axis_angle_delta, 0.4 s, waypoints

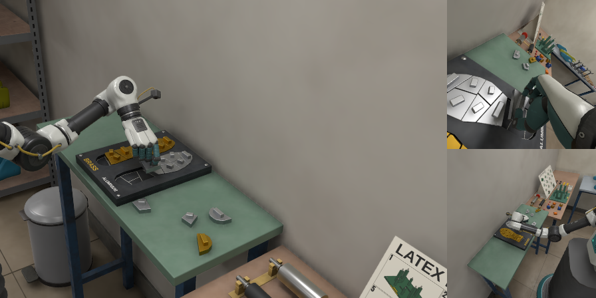R 524 -326 68, 0 -6 -100, -27 -96 6, 18, tips 17 23 107, 17 68 108, 7 45 62, -10 42 56, -22 41 51. Base. Camera -339 -1183 829, 71 49 -50, 60 -80 7

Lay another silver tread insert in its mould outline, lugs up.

position: -0.2 1.1 -0.4; gripper: 0.3; thumb: 0.0 0.8 -0.3; index: 0.1 -1.0 -0.4; middle: 0.0 0.0 0.0; ring: 0.0 0.0 0.0; little: 0.1 -0.1 0.1
base: 0.0 0.0 0.0
